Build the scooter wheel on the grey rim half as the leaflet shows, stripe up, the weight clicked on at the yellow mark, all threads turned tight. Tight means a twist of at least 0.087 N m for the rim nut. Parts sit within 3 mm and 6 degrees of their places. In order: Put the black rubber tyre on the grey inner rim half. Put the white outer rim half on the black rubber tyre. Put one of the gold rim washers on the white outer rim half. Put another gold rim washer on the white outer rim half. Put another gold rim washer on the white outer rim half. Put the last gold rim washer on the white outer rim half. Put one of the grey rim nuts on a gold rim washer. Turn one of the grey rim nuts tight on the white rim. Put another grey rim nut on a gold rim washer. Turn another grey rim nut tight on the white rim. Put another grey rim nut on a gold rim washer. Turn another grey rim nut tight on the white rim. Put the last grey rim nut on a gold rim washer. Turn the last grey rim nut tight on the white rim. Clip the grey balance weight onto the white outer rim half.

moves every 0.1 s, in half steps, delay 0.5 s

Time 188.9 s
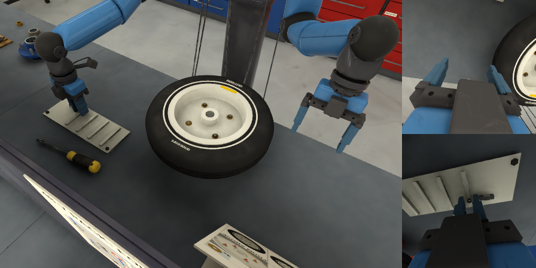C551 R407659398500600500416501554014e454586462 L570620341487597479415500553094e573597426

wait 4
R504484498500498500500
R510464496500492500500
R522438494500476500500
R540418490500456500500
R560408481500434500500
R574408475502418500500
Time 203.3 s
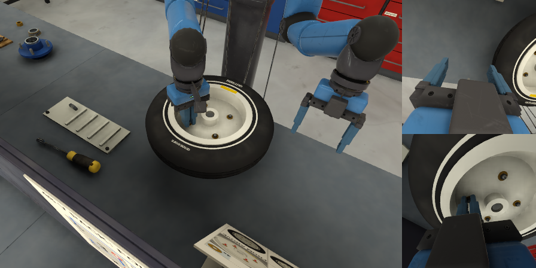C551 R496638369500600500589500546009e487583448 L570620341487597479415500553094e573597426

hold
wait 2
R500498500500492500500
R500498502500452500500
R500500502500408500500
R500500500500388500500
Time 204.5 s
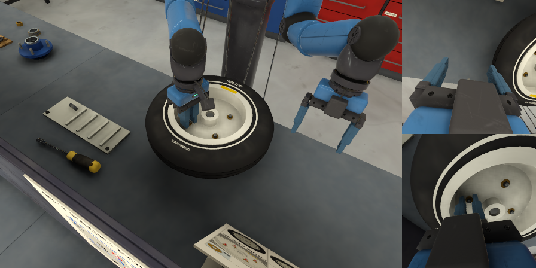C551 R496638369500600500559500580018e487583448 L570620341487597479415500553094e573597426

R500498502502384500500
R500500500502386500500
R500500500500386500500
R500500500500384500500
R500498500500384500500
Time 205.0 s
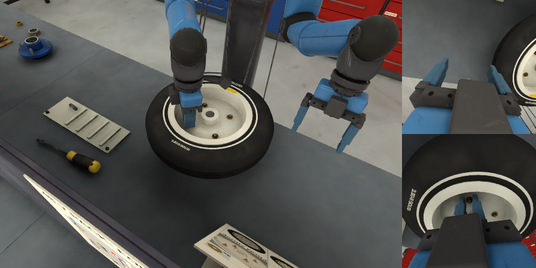C551 R496638369499600500456500590018e487583448 L570620341487597479415500553094e573597426

R500498500500386500500
R500500500500386500500
R500500500502384500500
R500500500500384500500
R500500500500386500500
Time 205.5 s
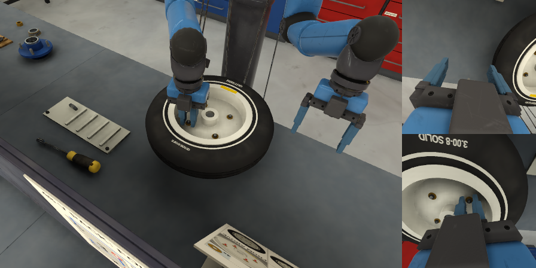C551 R496638369500600500401500514018e487583448 L570620341487597479415500553094e573597426

R500500502500386500500
R500498502500386500500
R500498500500384500500
R500500500500384500500
R500500500500384500500
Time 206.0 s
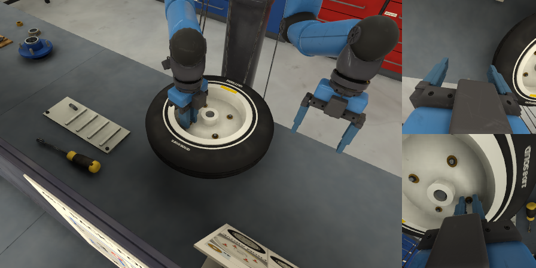C551 R496638369500600500452500413018e487583448 L570620341487597479415500553094e573597426

R500500500500394500482
R500498500500434500500
R500498500500476500500
hold
hold
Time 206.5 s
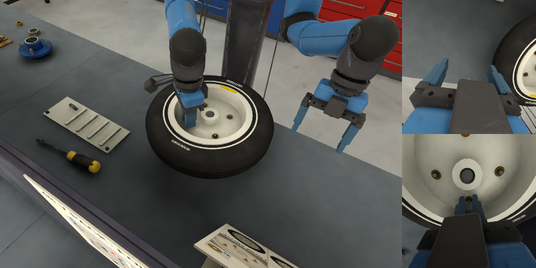C551 R496638369500600500546500411018e487583448 L570620341487597479415500553094e573597426

hold
R500500500500508500500
R500500500500550500500
R500500500500592500500
R500500500500610500500
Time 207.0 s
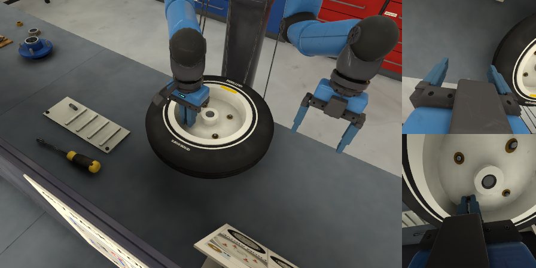C551 R496638369500600500584500445009e487583448 L570620342487597479415500553094e573597426

R500500500500614500500
R502500500500616500500
R502500500500616500500
R502500500500614500500
R500500500500614500500
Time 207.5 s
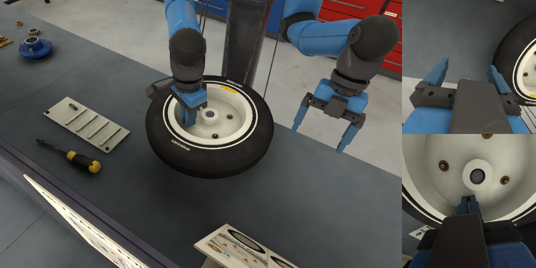C551 R496638369500600500541500409009e486583448 L570620342487597479415500553094e573597426

R500500500500616500500
R500500500500616502500
R500500498500614500500
R500500498500614500500
R500500498500616500500
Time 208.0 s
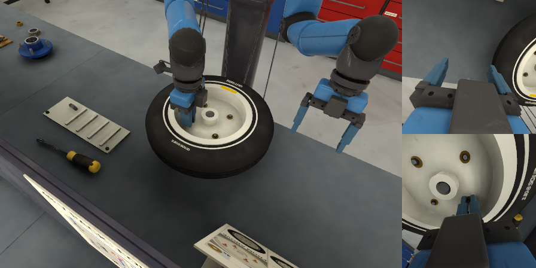C551 R496638369500600500438500422009e486583448 L570620342487597479415500553094e573597426

R500500498498616500500
R500500498498616500500
R500500498500616500500
R500500500500614500500
R500500500500614500500
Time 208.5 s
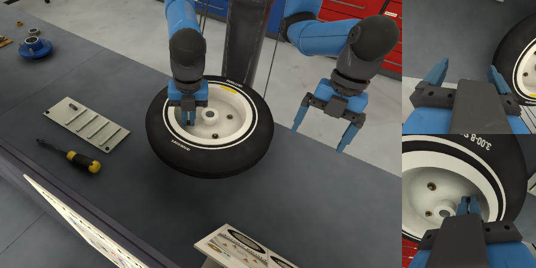C551 R496638369500600501402500519009e487583448 L570620342487597479415500553094e573597426

R500500500500614500500
R500500500500616502500
R500500500500616502500
R500500500500614500500
R500500500498614500500
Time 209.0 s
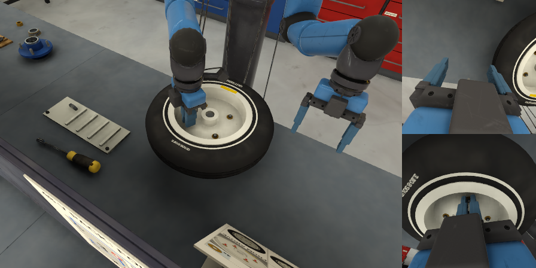C551 R496638369500600500472500596009e487583448 L570620341487597479415500553094e573597426

R500500500500608500500
R500500500500568500500
hold
hold
R500500500500500500500
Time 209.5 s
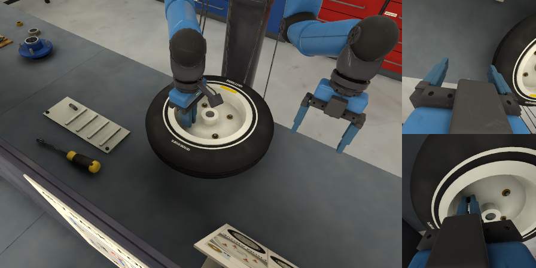C551 R496638369500600500564500577009e487583448 L570620341487597479415500553094e573597426

R500500500500500500510
R500500500500500500509
hold
hold
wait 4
R500500500500492500500
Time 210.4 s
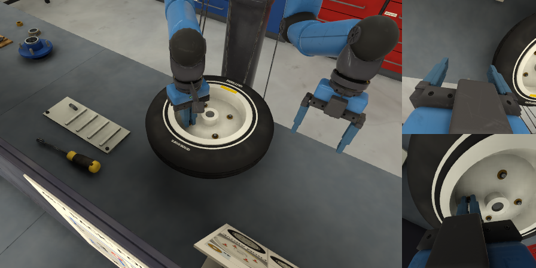C551 R496638369500600500589500545009e486583448 L570620341487597479415500553094e573597426

R500500500500452500500
R500498500500408500500
R500498502500388500500
R500500502500386500500
R500500500500386500500
R500500500500386500500
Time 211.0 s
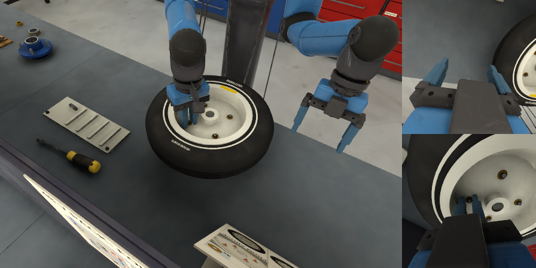C551 R496638369500600500588500547018e487583448 L570620341487597479415500553094e573597426

R500500500500384500500
R500500500500384500500
R500498500500386500500
R500498500500386500500
R500500502500384500500
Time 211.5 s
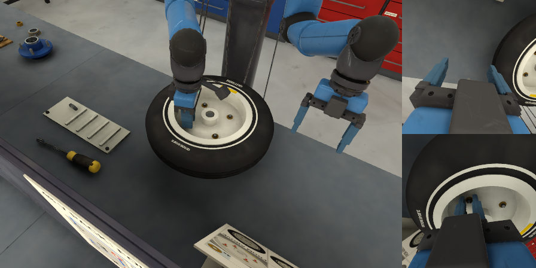C551 R496638369500600500510500600018e487583448 L570620341487597479415500553094e573597426

R500500502500384500500
R500500500500386500500
R500500500500386500500
R500500500500384500500
R500498500500384502500
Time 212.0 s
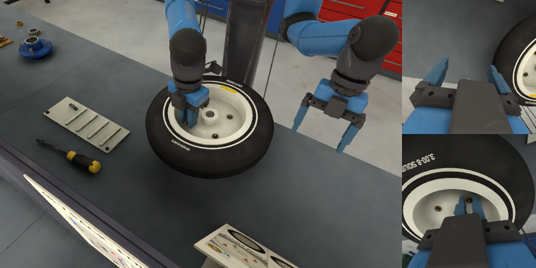C551 R496638369500600500411500545018e487583448 L570620341487597479415500553094e573597426

R500498500500386502500
R500500500500386500500
R500500502502384500500
R500500502500384500500
R500500500500386500500
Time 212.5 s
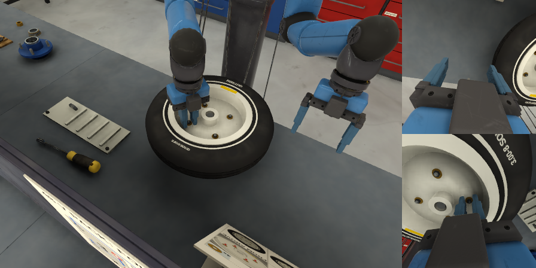C551 R496638369500600500413500451018e486583448 L570620341487597479415500553094e573597426

R500500500500386500500
R500498500500384500500
R500498500500392500482
R500500500500434500500
R500500500500476500500
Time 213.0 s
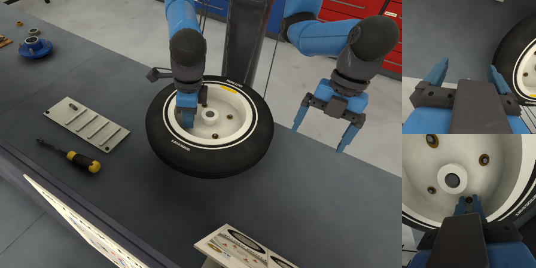C551 R496638369500600500504500400018e487583448 L570620341487597479415500553094e573597426

hold
hold
hold
R500498500500510500500
R500498500500550500500
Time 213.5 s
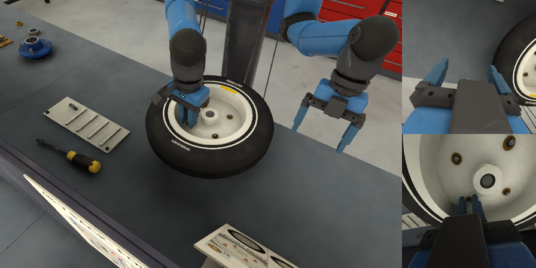C551 R496638369500600500583500444018e487583448 L570620341487597479415500553094e573597426

R500498500500592500500
R500498500500610500500
R500498500498614500500
R502498500498614500500
R502498500500614500500
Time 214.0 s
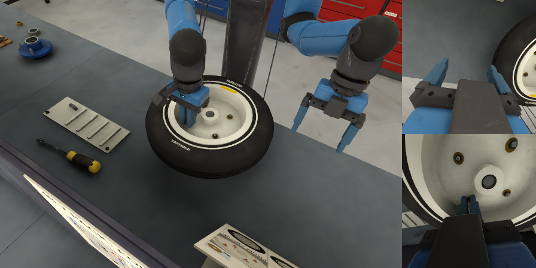C551 R496638369500600500579500439009e487583448 L570620341487597479415500553094e573597426

R502498500500616500500
R500498500500616500500
R500498500500616500500
R500498500500616500500
R500498500500614500500
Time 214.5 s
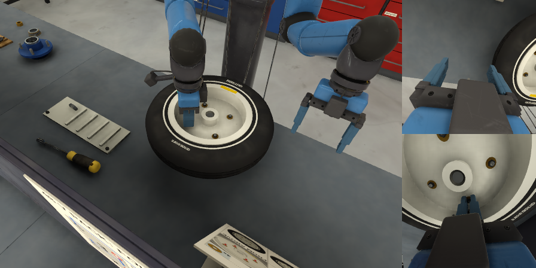C551 R496638369500600500498500400009e486583448 L570620341487597479415500553094e573597426

R500498498500614500500
R500498498500616500500
R500498498500616500500
R500498498500616500500
R500498498500616500500
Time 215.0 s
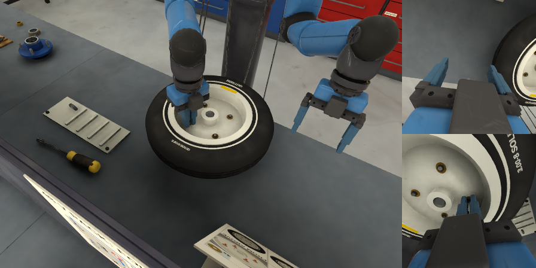C551 R496638369500600500410500456009e487583448 L570620341487597479415500553094e573597426

R500498500500614500500
R500498500500616502500
R500498500500616502500
R500498500500616500500
R500498500498614500500
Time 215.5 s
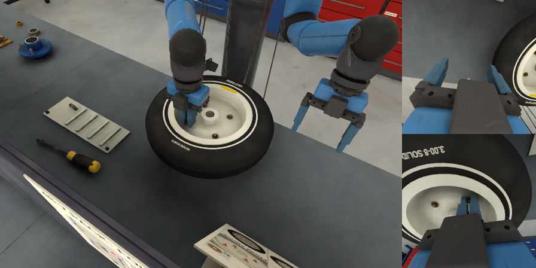C551 R496638369500600500419500559009e487583448 L570620342487597479415500553094e573597426

R500498500500616500500
R500498500500616500500
R500498500500606500500
R500498500500566500500
R500498500500524500500
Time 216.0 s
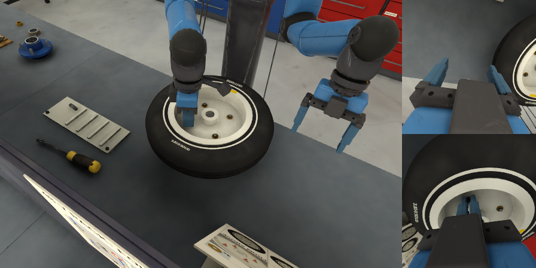C551 R496638369500600500515500599009e487583448 L570620341487597479415500553094e573597426

hold
hold
R500498500500500500510
R500498500500500500509
hold
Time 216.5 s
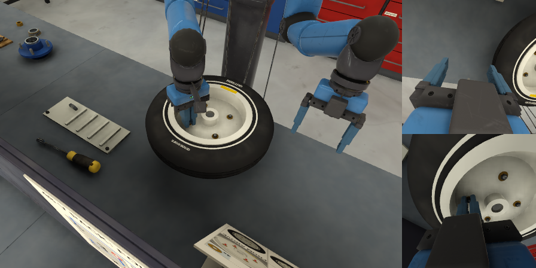C551 R496638369500600500589500546009e487583448 L570620341487597479415500553094e573597426

hold
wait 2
R500500502500474500500
R500500502500428500500
R500500500500396500500
R500500500500386500500
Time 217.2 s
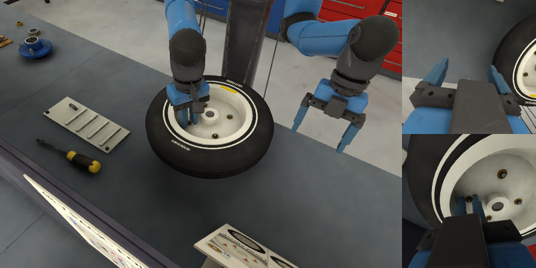C551 R496638369500600500589500545018e487583448 L570620341487597479415500553094e573597426

R500500500500384500500
R500500502500384500500
R500500502500386500500
R500500500500386500500
R500498500500384500500
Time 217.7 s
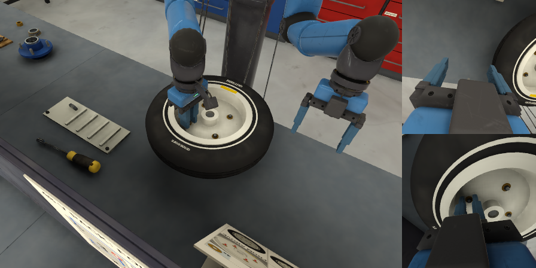C551 R496638369500600500551500586018e487583448 L570620341487597479415500553094e573597426

R500498500500384500500
R500500500500384500500
R500500500500386500500
R500500500500386500500
R500500500500386500500
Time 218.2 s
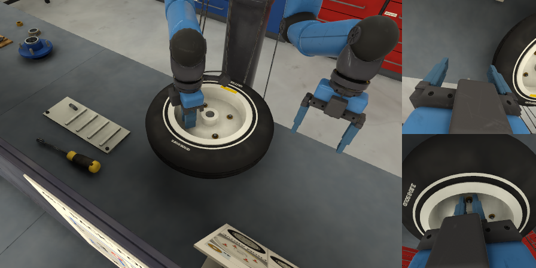C551 R496638369500600500447500585018e487583448 L570620341487597479415500553094e573597426

R500500502500384500500
R500498502500384500500
R500498500500384500500
R500500500500386502500
R500500500500386502500
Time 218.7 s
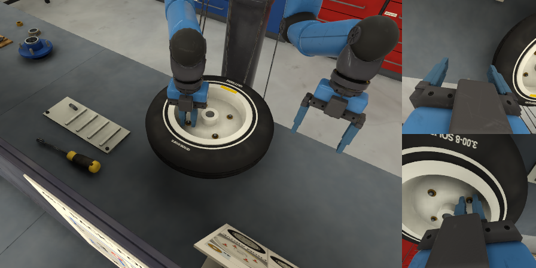C551 R496638369500600500400500492018e486583448 L570620341487597479415500553094e573597426

R500500500500384500500
R500498500500384500500
R500500500500386500500
R500500500500386500500
R500500500500384500500
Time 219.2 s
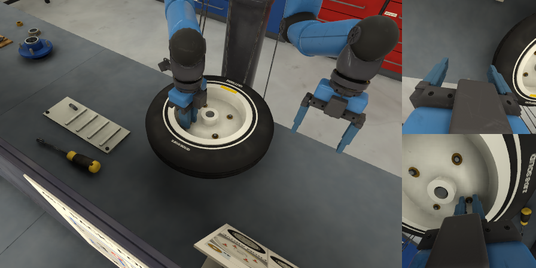C551 R496638369500600500461500408018e487583448 L570620341487597479415500553094e573597426

R500498502500410500482
R500498500500458500500
R500500500500490500500
hold
hold
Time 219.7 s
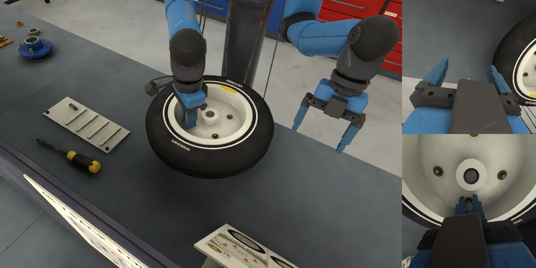C551 R496638369500600500564500423018e487583448 L570620341487597479415500553094e573597426

hold
R500500500500526500500
R500500500500570500500
R500500500500600500500
R502500500500608500500
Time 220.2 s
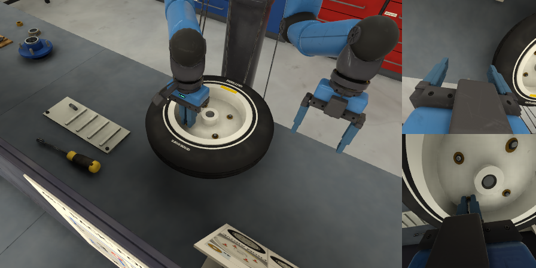C551 R496638369500600500584500445009e487583448 L570620341487597479415500553094e573597426

R502500500500610500500
R502500500500610500500
R502500500500610500500
R502500500500610500500
R502500500500612500500
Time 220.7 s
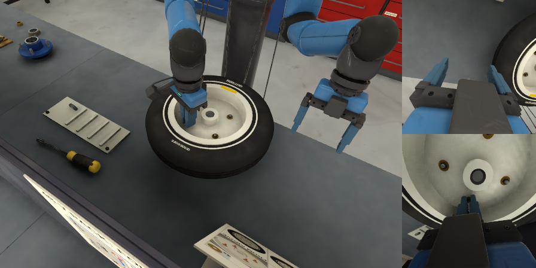C551 R496638369500600500542500409009e487583448 L570620342487597479415500553094e573597426

R502500500500612500500
R500500498500610500500
R500500498498610500500
R500498498498610500500
R500498498500610500500
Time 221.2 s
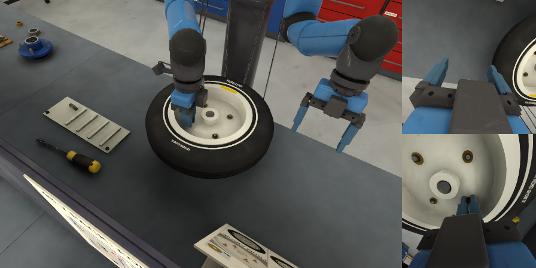C551 R496638369500600500442500418009e487583448 L570620342487597479415500553094e573597426

R500498498500612500500
R500498498498612500500
R500498498498610500500
R500498498500610500500
R500498498500612500500
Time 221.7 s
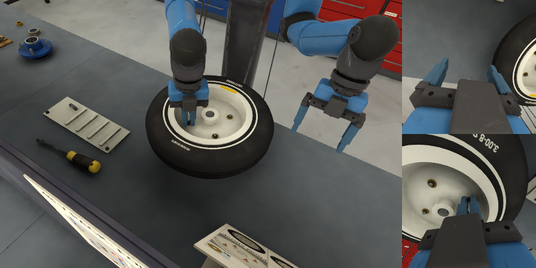C551 R496638369500600500400500499009e487583448 L570620342487597479415500553094e573597426

R500498500500612500500
R500498500500612500500
R500498500500612502500
R500498500500586502500
R500498500498542500500
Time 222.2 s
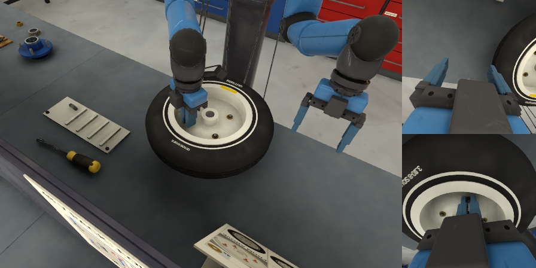C551 R496638369500600500449500586009e487583448 L570620342487597479415500553094e573597426

hold
R500498500500504500500
hold
hold
R500498500500500500510
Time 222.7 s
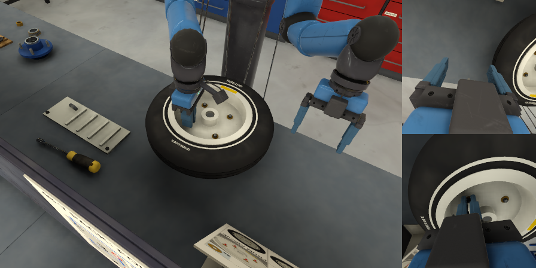C551 R496638369500600500542500591010e487583448 L570620341487597479415500553094e573597426

R500498500500500500508
hold
hold
R500492502
R500478502
R498462500
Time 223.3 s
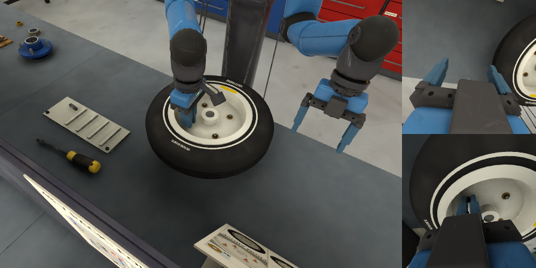C551 R496638369500600500547500588010e487583448 L570620341487597479415500553094e573597426

R498446500500498500500
R486448506500488500500
R468468512500470500500
R442488521502450500500
R418496531502430500500
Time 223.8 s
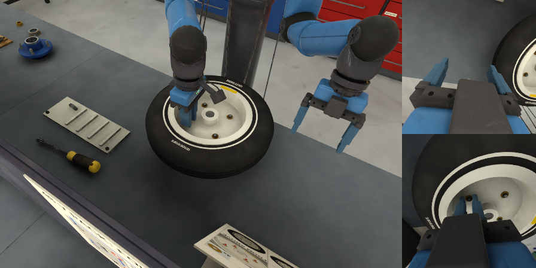C551 R496636369500600500547500588018e487583448 L570620341487597479415500553094e573597426

R404500535500418500503
R398500537500410500500
R396500537500408500500
R396500539500408500500
R398500539500406502504
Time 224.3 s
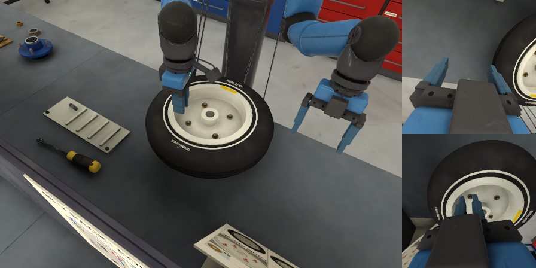C551 R487626372500600500520500598018e482585451 L570620341487597479415500553094e573597426

R396500537500406502500
R394504537502408502500
R396510537502408502500
R396526537500406502500
R396548537500406500500
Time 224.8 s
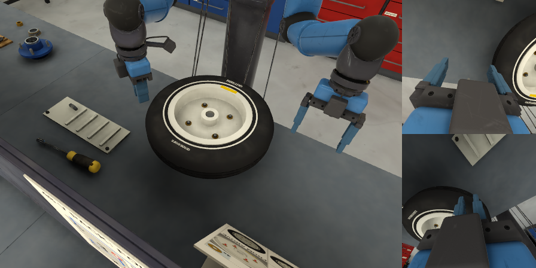C551 R459626383501600499439501580023e472589459 L570620341487597479415500553094e573597426

R396566539500408500503
R396576537500408502500
R400580535500410502500
R410578533500418502500
R428562525498436502500
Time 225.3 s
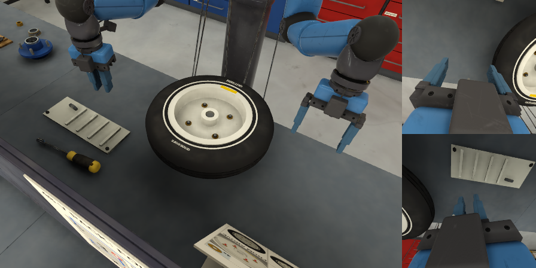C551 R433629392500600500401500512023e465589462 L570620341487597479415500553094e573597426

R454542516498458502500
R476522508500476502500
R492508504500490502500
hold
hold
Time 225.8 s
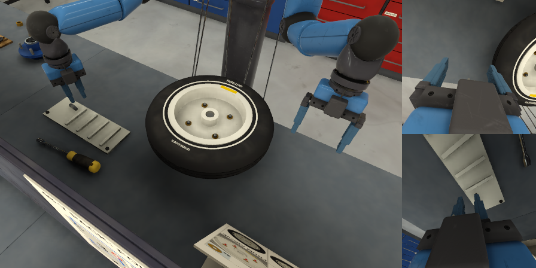C551 R404651403501600501428501430026e453587464 L570620341487597479415500553094e573597426

hold
R500504498
R500508498
R500512498
R500514498
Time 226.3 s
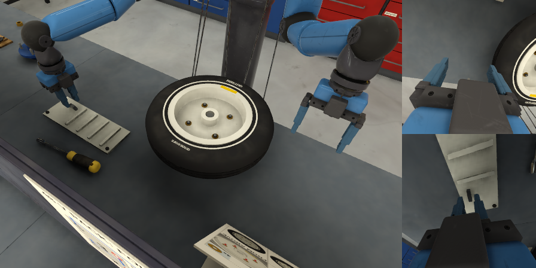C551 R399655404500600500440500420026e451586464 L570620341487597479415500553094e573597426

R502516498500502500500
R502516498
R500514500
R500508500
hold
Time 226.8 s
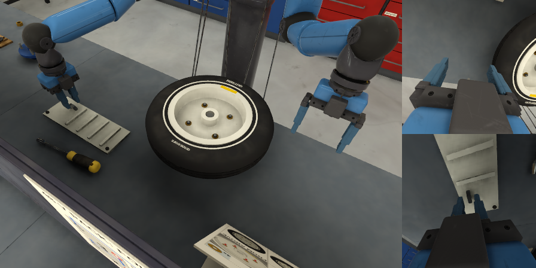C551 R399657404500600500440500420026e451586463 L570620341487597479415500553094e573597426

hold
R500500500500500500474
hold
hold
hold
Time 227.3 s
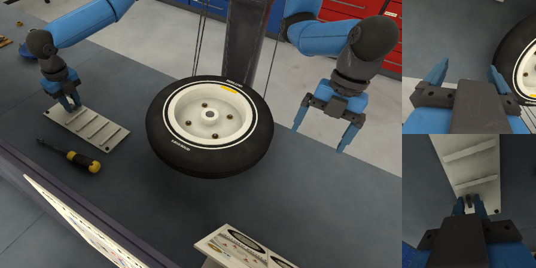C551 R399661404500600500439500420026e450585463 L570620341487597479415500553094e573597426

hold
hold
hold
hold
R500482500
R502462500
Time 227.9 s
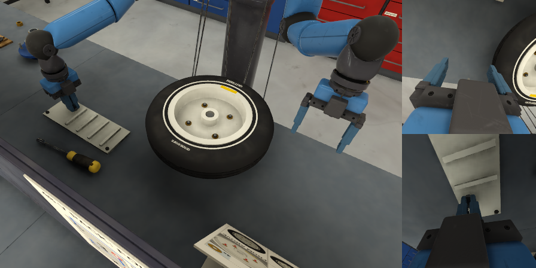C551 R399661404500600500439500420009e450585462 L570620341487597479415500553094e573597426

R514436500
R534416500500500500500
R564406497498498502500
R592404493496498502500
R612410493496498502500
R624422493496498500500
R628450491496498500500
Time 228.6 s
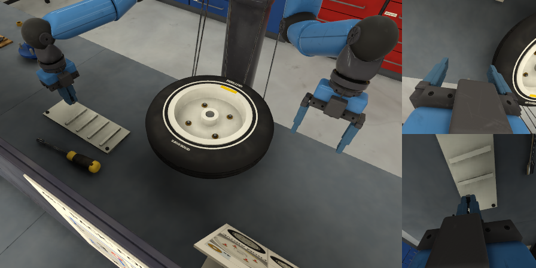C551 R402648403500600500439500420009e454587465 L570620341487597479415500553094e573597426

R626476491496496500500
R626492491496496498500
R626500493
R626502493498498496500
R628502491
